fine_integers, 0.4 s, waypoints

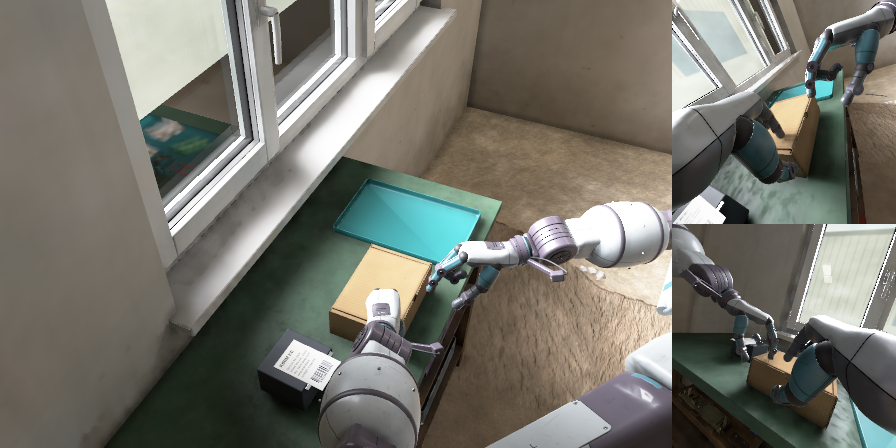R 497 -58 876, 37 56 -74, 75 29 59, 32, tips 21 22 154, 21 95 155, 9 55 92. L 568 65 850, 8 -32 -94, -57 76 -31, 32, tips 21 -21 153, 21 -93 155, 8 -54 93. Camera 230 791 1886, 40 -62 -68, -85 -52 -2
49658,-5770,87606,14717,24962,11158,3243,2126,2218,15360,2124,9518,15472,890,5483,9246,56825,6541,84965,9407,-29267,5289,3212,2133,-2123,15332,2146,-9330,15470,846,-5420,9278

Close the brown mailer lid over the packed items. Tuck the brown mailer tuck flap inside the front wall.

49644,-6250,87991,14715,24965,11168,3223,2152,2207,15364,2101,9461,15466,889,5485,9257,56791,6550,84671,9405,-29265,5248,3137,2127,-2191,15251,2114,-9124,15447,842,-5391,9301
